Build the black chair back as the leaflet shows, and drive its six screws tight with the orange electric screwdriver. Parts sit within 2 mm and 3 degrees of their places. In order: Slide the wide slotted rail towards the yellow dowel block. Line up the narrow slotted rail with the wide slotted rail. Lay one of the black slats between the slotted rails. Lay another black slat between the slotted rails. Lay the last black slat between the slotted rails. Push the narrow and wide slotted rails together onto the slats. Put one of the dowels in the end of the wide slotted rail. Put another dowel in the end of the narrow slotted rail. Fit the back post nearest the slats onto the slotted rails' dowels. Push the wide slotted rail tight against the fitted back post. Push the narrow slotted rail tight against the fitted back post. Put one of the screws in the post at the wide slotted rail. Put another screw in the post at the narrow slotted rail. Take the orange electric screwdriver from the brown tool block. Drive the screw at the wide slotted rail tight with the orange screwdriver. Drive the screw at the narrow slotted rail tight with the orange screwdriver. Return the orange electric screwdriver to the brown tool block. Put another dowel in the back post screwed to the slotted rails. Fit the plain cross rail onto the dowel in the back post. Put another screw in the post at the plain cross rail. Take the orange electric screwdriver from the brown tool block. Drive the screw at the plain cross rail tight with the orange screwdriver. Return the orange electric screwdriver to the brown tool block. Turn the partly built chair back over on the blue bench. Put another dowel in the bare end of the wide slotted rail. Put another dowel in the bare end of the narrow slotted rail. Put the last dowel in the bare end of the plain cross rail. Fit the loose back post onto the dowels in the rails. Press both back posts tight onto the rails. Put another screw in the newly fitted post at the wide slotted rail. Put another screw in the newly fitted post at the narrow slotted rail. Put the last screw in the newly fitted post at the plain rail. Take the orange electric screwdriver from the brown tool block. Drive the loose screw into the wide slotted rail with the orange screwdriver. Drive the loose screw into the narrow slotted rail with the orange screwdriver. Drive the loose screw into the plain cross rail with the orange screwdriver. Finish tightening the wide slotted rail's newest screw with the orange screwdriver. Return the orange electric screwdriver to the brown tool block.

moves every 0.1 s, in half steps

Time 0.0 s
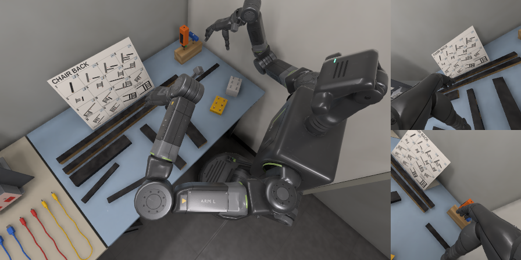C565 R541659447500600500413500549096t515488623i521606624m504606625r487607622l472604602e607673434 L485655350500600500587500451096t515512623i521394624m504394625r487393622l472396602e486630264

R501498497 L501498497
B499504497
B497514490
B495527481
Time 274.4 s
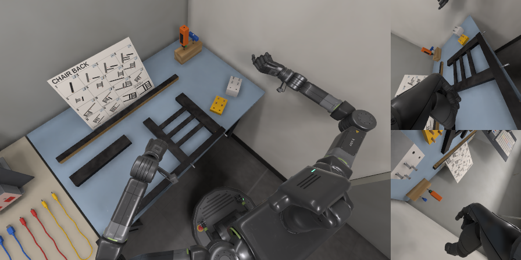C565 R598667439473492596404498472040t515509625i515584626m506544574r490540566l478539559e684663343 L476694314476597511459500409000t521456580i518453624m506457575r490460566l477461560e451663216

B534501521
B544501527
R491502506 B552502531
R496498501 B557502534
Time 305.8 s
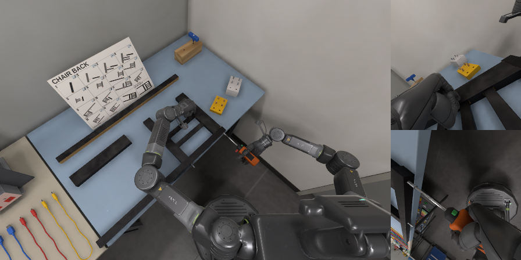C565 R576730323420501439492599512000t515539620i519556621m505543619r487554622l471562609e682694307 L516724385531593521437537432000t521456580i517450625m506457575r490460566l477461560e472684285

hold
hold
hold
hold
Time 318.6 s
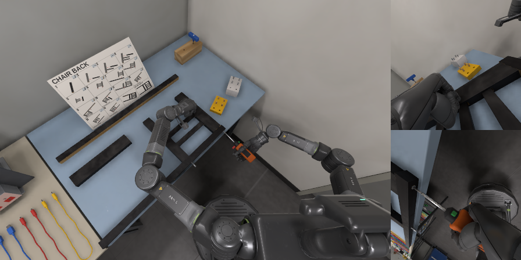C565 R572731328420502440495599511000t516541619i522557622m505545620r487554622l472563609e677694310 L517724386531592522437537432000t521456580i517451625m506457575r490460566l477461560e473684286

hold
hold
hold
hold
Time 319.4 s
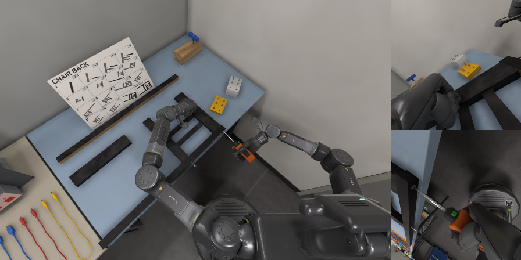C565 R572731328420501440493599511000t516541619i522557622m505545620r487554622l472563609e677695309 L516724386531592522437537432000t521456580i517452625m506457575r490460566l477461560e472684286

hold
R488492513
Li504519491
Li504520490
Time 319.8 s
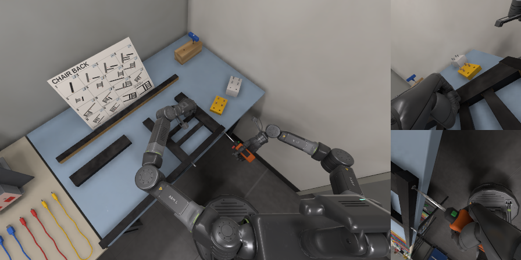C565 R572730328420502441494599511000t516541619i522557622m505545620r487554622l472563609e677694310 L516723386531592522437537432000t521456580i517451625m506457575r490460566l477461560e472684286

R488494513 Li504519491
Li504520490
hold
Rm500498499r501495498
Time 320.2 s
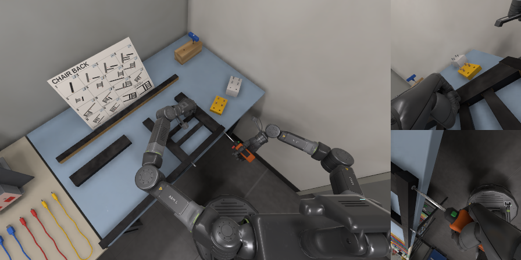C565 R572731328420504440495599512000t516541619i522557622m505545620r487554622l471563609e676694310 L516723386531592522437537432000t521456580i517451625m506457575r490460566l477461560e472684286

R486490514 Li504521490
hold
hold
R487492511
Li504518491
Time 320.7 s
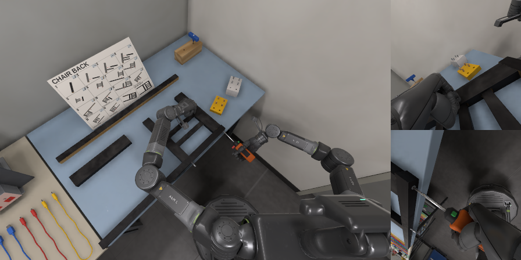C565 R572731328420504440495599512000t516541619i522557622m504545620r488551621l471563609e676694310 L517724386531592522437537432000t521456580i517453624m506457575r490460566l477461560e473684286

R486492514
hold
hold
hold
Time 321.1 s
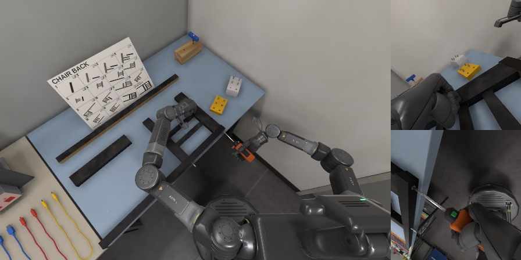C565 R572731328420503440494599512000t516541619i522557622m504545620r488551620l471563609e676694310 L517723386531593522437537432000t521456580i517453624m506457575r490460566l477461560e473684286

hold
R489492511501496502500 L502564488
R491494510504496500500 L497564493
R491496510506496498500 L494564496
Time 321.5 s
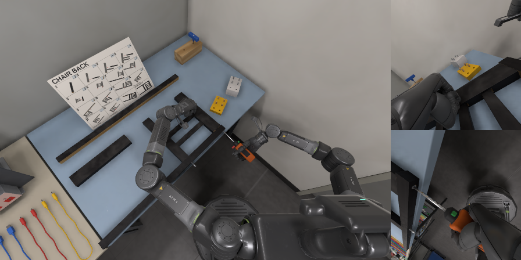C565 R572731328420506440497599514000t516541619i522557622m504545620r488551620l471563609e676693310 L517723386532592521436537432000t521456580i517453624m506457575r490460566l477461560e473684286

R493498509507496497500 L490564497
R496498506509496494500 L488564498
R499500503510498494500
R507500495 Li503515492
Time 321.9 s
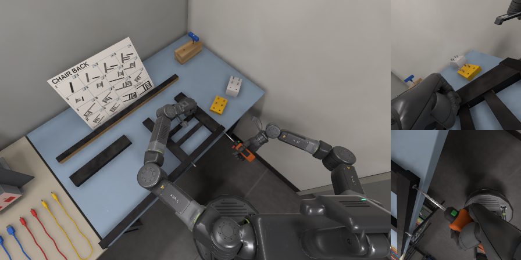C565 R572731328421513440501598519000t518541619i522557622m504545620r488550620l472562609e676691311 L517723387533592520436537433000t521456580i518456623m506457575r490460566l477461560e474685287

R516500487504498499500 L486562493
R517498484 L488552492i503513493
R516502487 L491542493
R508500493 L493530492i503513493
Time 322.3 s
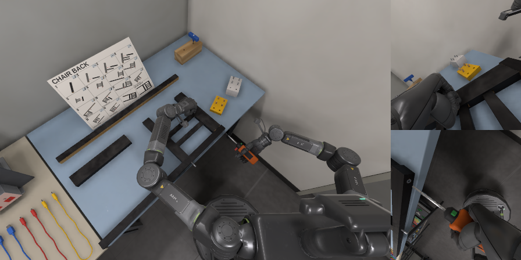C565 R576731325421514440501598521000t517541619i523557622m504545620r488550620l472563609e681690309 L517723387532593519435536433000t521456580i518456623m506457575r490460566l477461560e474684287

R502500499502500499500 L494518491e496492500
R497498499 L497506493e496488500
L499494492i502512494
L502476493i501506497
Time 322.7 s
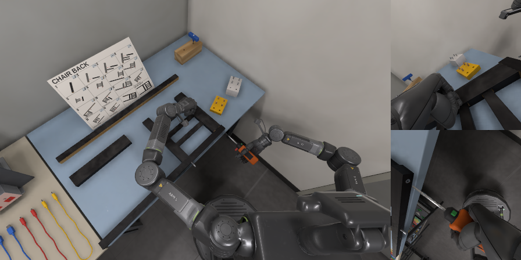C565 R576732325421514440501598521000t517541619i523557622m504545620r488550620l472563609e682690309 L517723386530594517435533432000t521457580i520465618m506457575r490460566l477461560e473682287

L505456496i500501500
L503454497i499494503
L503464497i499493503
L502478499i499493503
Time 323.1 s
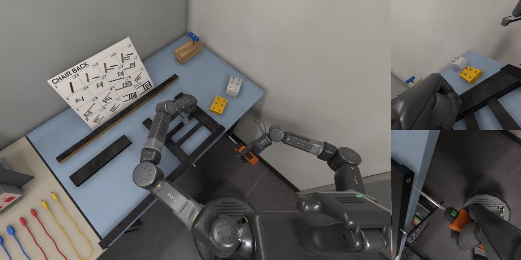C565 R576731325421514440501598521000t517541619i523557622m504545620r488550620l472563609e682690309 L517715386529594517435533432000t521457580i519460621m506457575r490460566l477461560e472679287

Rt502531483r500499500l500497499 Li499494503
Li499497501
Li499497501
hold
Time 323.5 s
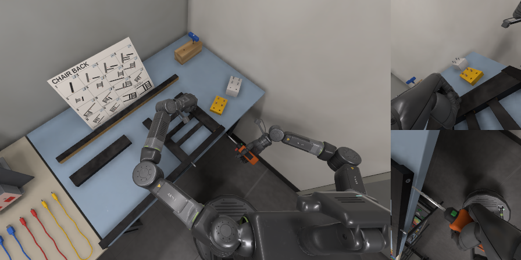C565 R576732325421514440501598521000t517541619i523557622m504545620r488551621l472562609e682690309 L517714386529594517435533432000t521457580i518455624m506457575r490460566l477461560e472678287

Rr500500499l499499500 Li500498501
R503498497 L503500497
R504498494r500498499 Li500498501
L503500497
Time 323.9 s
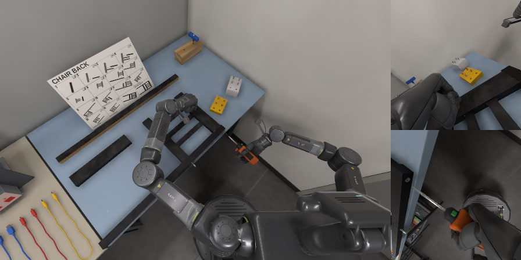C565 R576732324421514440501598521000t516541619i523557622m504545620r488551620l472563609e683690309 L517714386530594517434533432000t521456580i518453624m506457575r490460566l477461560e472678287

hold
hold
R516500481500502496500 L484500483
R525502460 L466500464
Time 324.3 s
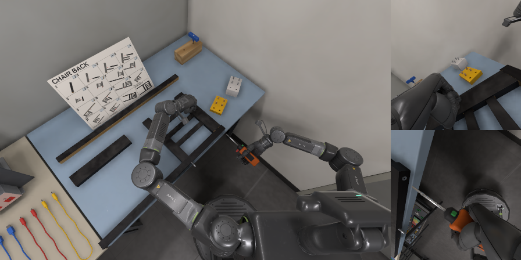C565 R578732322421515441503598521000t516541619i523557622m504545620r488550620l472563609e684690308 L515715384529594517435532432000t521456580i518453624m506457575r490460566l477461560e471679286

R503500436499502496500 L447500443
R467496423496500500500 L437498434
R443494417494498502500 L429502429e463486433
R437494417493496503500 L429502429e466482432
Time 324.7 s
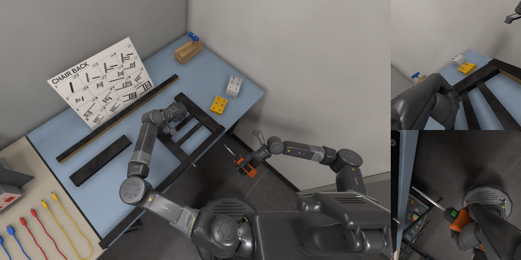C565 R570732306421512440502598518000t516541619i523557622m504545620r488550620l472563609e684691307 L501715370529594517435533432000t521456580i518453624m506457575r490460566l477461560e463677273

R438492419491496504500 L431502429e471482432
R440492420493498503500 L433500430
R440494419493498503500e448512516 L433500428
R437492417493498503500e441514515 L431500429
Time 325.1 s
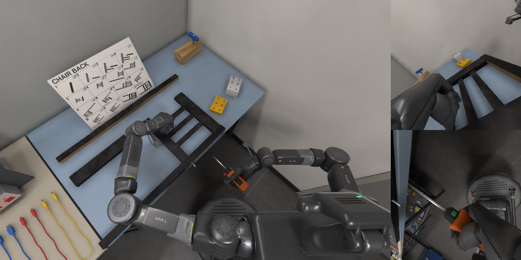C565 R557730290422506438499599511000t516541619i523557622m504545620r488550620l472563609e675695310 L486716356529594517435533432000t521456580i518453624m506457575r490460566l477461560e457673258

R438492419493498503500e436516512 L431502430
R439492421493498503500e433518510 L436500435
R446494440495498504500e438514507 L452500450
R452494461496498501500e446510504 L470498467
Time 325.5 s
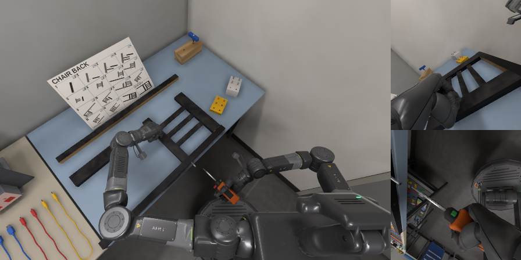C565 R545729276423501436496600507000t516541619i523557622m504545620r488550620l472563609e661699312 L474716345530594517435533432000t521456580i518453624m506457575r490460566l477461560e455667248

R465496488498500501500e460506503 L489498483
R474496506e472502505 L497498493
R489498511l498498500e484498504
R498496505e493496503
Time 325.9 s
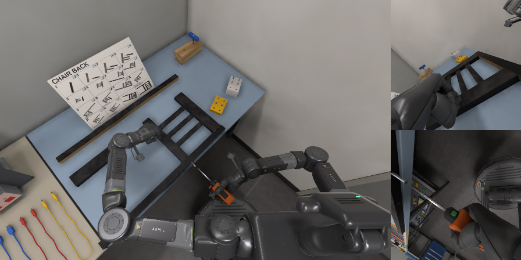C565 R539729276423500436495600506000t516541619i523557622m504545620r488550620l472563609e656700313 L472717343530594517435533432000t521456580i518453624m506457575r490460566l477461560e454667246

Re496496501
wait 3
L502496499
hold
L502496499
Rl499497500
hold
hold
R496498501 L502514499
